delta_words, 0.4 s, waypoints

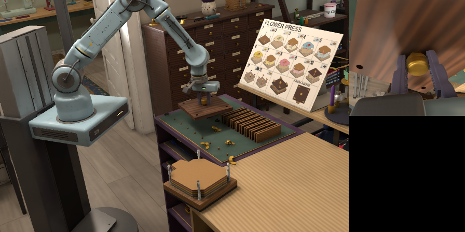R 44 676 1559, 1 100 0, 91 -1 -41, 27. Base. Camera 788, -4 42 90, 100 10 0

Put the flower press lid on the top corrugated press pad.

R left 17 up 28 near 145 ccw 6 close 27
